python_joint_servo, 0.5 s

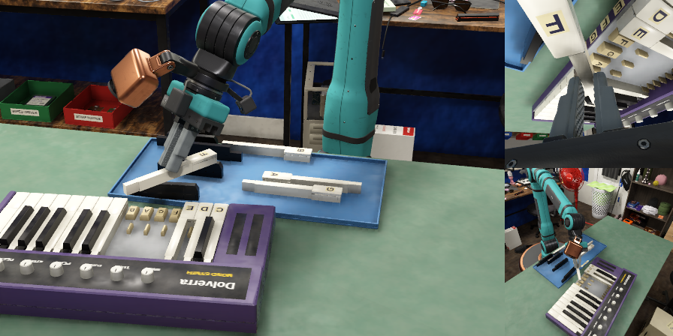R joints 11 -11 116 -16 46 30, 625 -151 96, 45 -29 -85, 53 85 -1, 11. Camera 1556 345 660, -82 -31 -48, -35 94 -1
arm.servo_j([0.184, -0.196, 2.024, -0.284, 0.804, 0.517])
arm.gripper.move(0.011)

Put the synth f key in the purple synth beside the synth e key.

arm.servo_j([0.254, -0.088, 1.919, 0.302, 0.788, -0.551])
arm.gripper.move(0.000)
